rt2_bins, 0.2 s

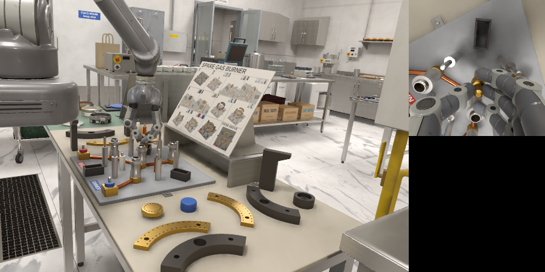R 415 259 102, 0 0 -100, 91 -41 0, 9, tips 0 -15 175, 30 7 176, 0 17 179, -30 5 176. Base. Camera 66 -740 405, 49 83 -27, 87 -49 8

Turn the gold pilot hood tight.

0 128 128 128 128 128 39 255 128 127 128 128 128 128 128 129 128 128 129 128 128 128 128
